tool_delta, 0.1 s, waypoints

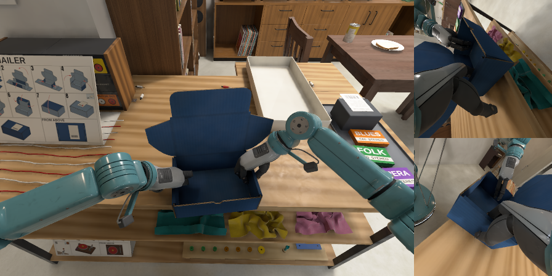R 127 523 339, 0 100 1, -100 0 -6, 3, tips 15 37 124, 21 54 125, 5 56 124. L -114 514 314, -25 88 40, -94 -12 -32, 76, tips 15 -9 125, 21 -96 125, 4 -105 126. Base. Head 0 46. Camera 554, 0 72 70, 100 0 0

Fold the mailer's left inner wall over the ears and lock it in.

R502501509501500499497t504529487i498480490m500492496 L499500501498493499503t500504500i500503500m500502500 B500500500 E500500
